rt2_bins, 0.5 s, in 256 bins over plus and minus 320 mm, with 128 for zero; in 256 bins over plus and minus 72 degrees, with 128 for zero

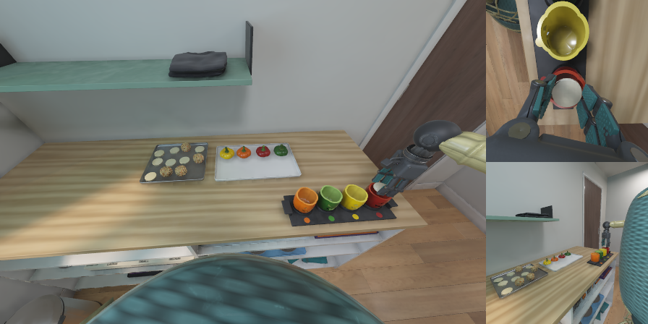R 589 -442 936, 0 0 -100, 100 -6 0, 49. Base. Head 11 45. Camera 129 13 1436, 69 13 -71, 19 -98 0

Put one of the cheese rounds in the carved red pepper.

0 127 127 124 128 128 128 154 128 128 128 128 128
